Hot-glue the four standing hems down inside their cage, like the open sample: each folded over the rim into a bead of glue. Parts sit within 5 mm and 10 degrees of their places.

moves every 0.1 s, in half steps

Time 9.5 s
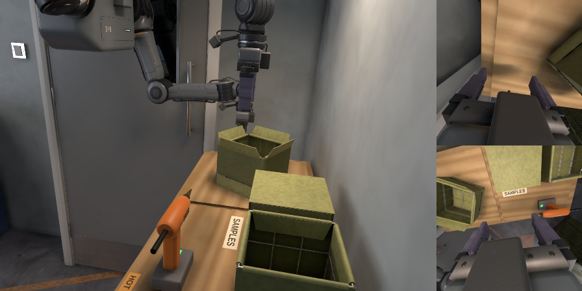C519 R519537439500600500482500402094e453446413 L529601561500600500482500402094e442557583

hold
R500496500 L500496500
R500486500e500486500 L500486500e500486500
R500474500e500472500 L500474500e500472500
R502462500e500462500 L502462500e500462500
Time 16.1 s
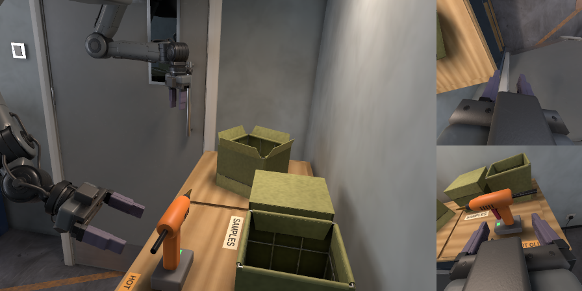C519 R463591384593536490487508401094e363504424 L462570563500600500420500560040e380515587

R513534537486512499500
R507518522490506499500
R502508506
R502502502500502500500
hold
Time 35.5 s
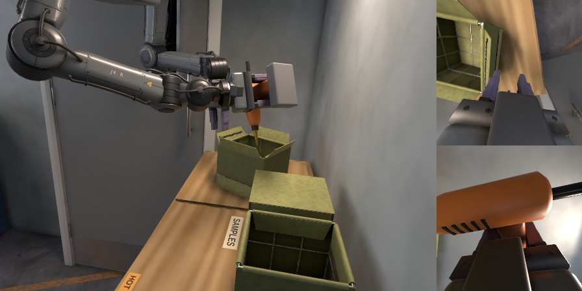C519 R543529456598492519485409539055e412510410 L506581527510599492424513563040e434521588

L519528487502502504500
L528498474503500508500
L534480470507500510500
L542484465509500507500
L544498465509500507500
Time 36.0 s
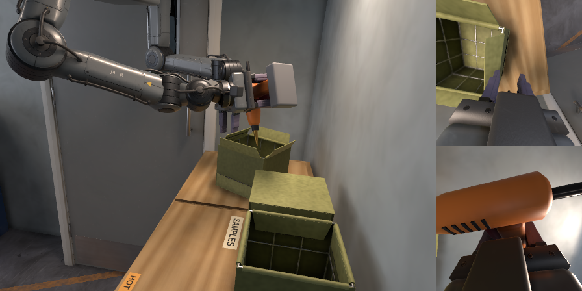C519 R543529456598492519485409540055e412510410 L513580520504600497423505564040e443523575

L536518474507500510500
L523532480507500508500
L511542491504500506500
L504544498504500506468
L500536502
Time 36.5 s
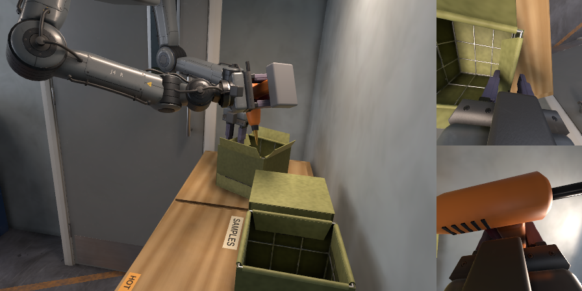C519 R543529456598492519485409540055e412510410 L519589515497600503423496564040e455522570

L498522502
L498510502500500500500
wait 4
L502500498500500500528
hold
hold
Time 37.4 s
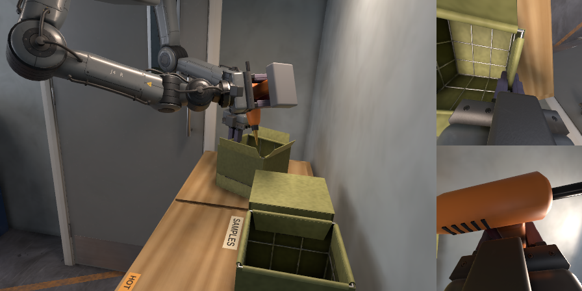C519 R543529456598492519485409540055e412510410 L519592516496600503423495564012e456522571

hold
hold
hold
hold
hold
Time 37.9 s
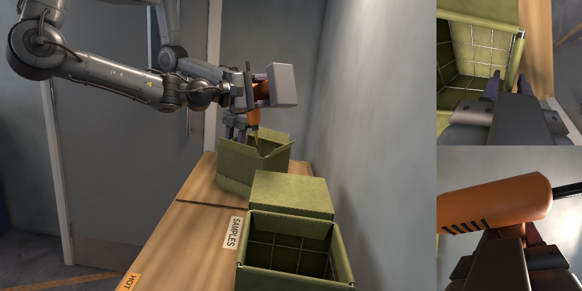C519 R543529456598492519485409540055e412510410 L519592516496600503423495564040e457522571

L500492500
L500480500
L502462498
L506440494498500498500
L519432485496500494500
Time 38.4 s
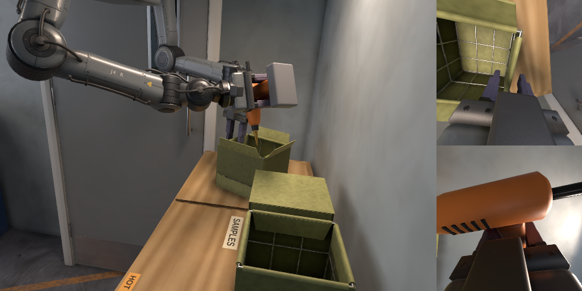C519 R543529456598492519485409540055e412510410 L519584515497600502423496564040e453522568

L538434469491500489500
L559440454487500483500
L570454443485500483500
L578470437487502485500
L582484432491500489500
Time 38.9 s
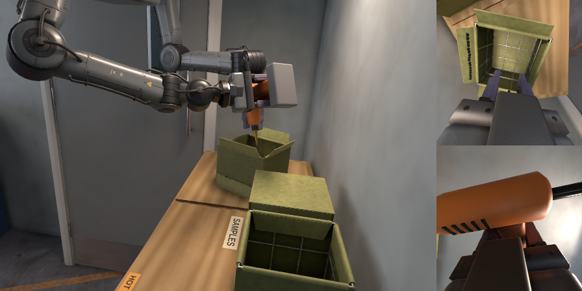C519 R543529456598492519485409540055e412510410 L533571504509599492424512564040e462520562

L582494434495500492500
L582498432496500494500
L582498432496500494500
L582498432496500496500
L570514441496500496500
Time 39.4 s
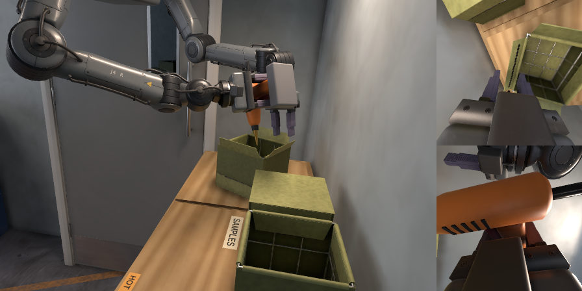C519 R543529456598492519485409540055e412510410 L557569483515598487425520563040e487508552

L553536454496500496500
L530554476
L512564493500500500500
L491550509504500504500
L473514522509500509500
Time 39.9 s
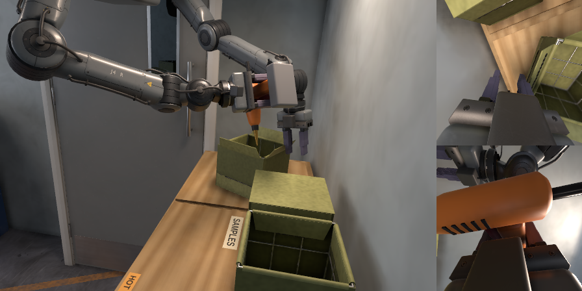C519 R543529456598492519485409540055e412510410 L565581478515598487425520563040e496498544

L460492531511500515500
L449496542515500517500
L453508539513500515500
L464526530509500511500
L477538520
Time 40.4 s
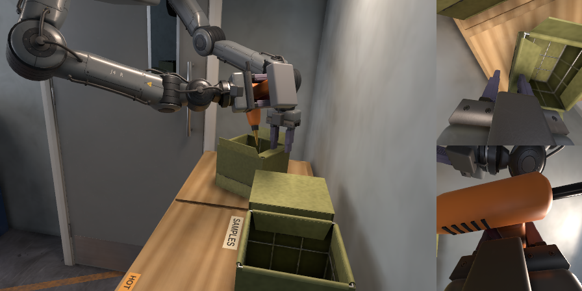C519 R543529456598492519485409540055e412510410 L553583487502600498423503564040e492503548

L490546507500500500500
L498544500498500496468
L502530498
L502516500498500498500
hold
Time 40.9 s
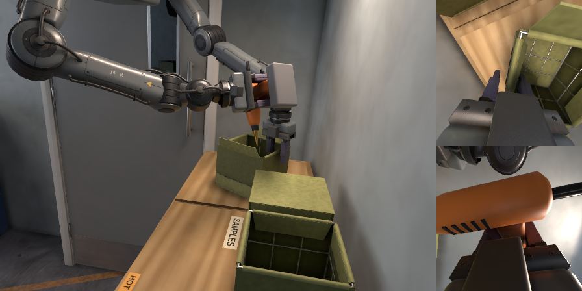C519 R543529456598492519485409540055e412510410 L552592488504600497423505564040e492503547

hold
hold
hold
hold
hold
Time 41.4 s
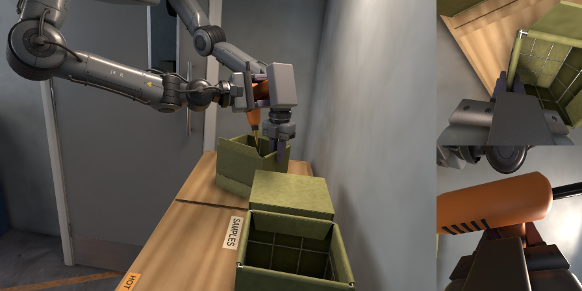C519 R543529456598492519485409540055e412510410 L552592488504600497423505564012e492503547

hold
hold
L502498500500500500495
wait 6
L502498498500500500528
hold
hold
